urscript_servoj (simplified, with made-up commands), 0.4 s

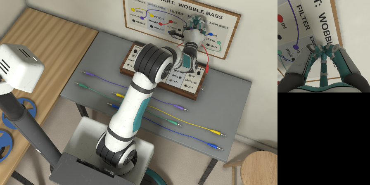R joints 13 32 114 -28 -59 87, 772 -62 1187, 98 19 -2, 18 -93 31, 9, tips 0 -12 147, 12 -4 147, 8 10 147, -7 10 147, -11 -4 147. Torso joints 767. Base. Camera -238 -257 2347, 43 22 -88, 41 -91 -3
servoj([0.2311, 0.5667, 1.9957, -0.4946, -1.0269, 1.5217])
rq_move(240)
set_thumb([0.000, -0.012, 0.147])
set_index([0.012, -0.004, 0.147])
set_middle([0.008, 0.010, 0.147])
set_ring([-0.007, 0.010, 0.147])
set_little([-0.011, -0.004, 0.147])
set_torso([0.767])
set_base([0.000, 0.000, 0.0000])

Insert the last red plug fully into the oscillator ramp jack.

servoj([0.3091, 0.6043, 1.9902, -0.4811, -1.0485, 1.4976])
rq_move(243)
set_thumb([0.000, -0.012, 0.146])
set_index([0.012, -0.003, 0.146])
set_middle([0.007, 0.009, 0.146])
set_ring([-0.007, 0.010, 0.146])
set_little([-0.011, -0.003, 0.146])
